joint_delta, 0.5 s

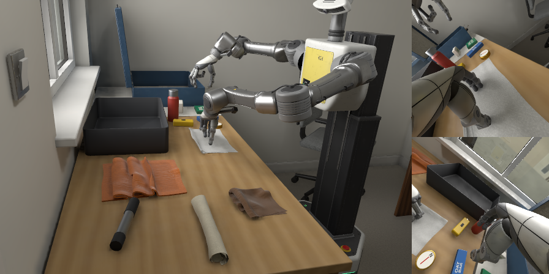R joints 55 77 -50 139 55 -82 77, 561 -265 195, -1 0 -100, 100 -2 -1, 59, tips 12 13 134, 26 88 135, 7 89 136, -11 44 71. L joints 69 41 -76 104 90 -47 -23, 587 -9 16, 1 -2 -100, 4 100 -2, 70, tips 12 -8 134, 26 -94 135, 7 -94 135, -11 -43 71. Torso joints 642. Base. Camera 963 1309 551, -25 -90 -36, -97 25 5

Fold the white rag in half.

R501500500500501500500499t500500500i500500500m500500500r500500500 L496497500497500503498453t502466495i499518499m500518498r500500497 B500500500
